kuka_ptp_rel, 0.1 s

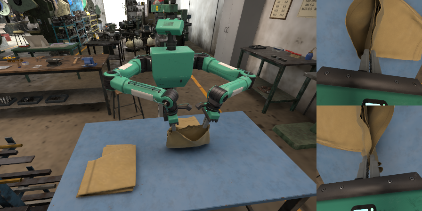R joints 95 27 -95 83 103 -83 -34, 646 -84 985, -8 15 -99, 100 0 -8, 5. L joints 86 27 -81 83 -86 91 -34, 649 93 990, -7 -16 -98, -100 0 8, 3. Torso joints 618. Base. Camera 1305 -236 1564, -84 8 -54, 11 99 -1

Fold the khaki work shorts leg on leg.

R: PTP_REL {A1 0.30, A2 1.79, A3 -0.22, A4 4.92, A5 -2.46, A6 1.92, A7 3.02}
R: GRIP(6.7)
L: PTP_REL {A1 -0.04, A2 1.34, A3 -0.24, A4 4.10, A5 -1.47, A6 -0.94, A7 2.58}
L: GRIP(0.0)
SET_torso({t1 1.5})
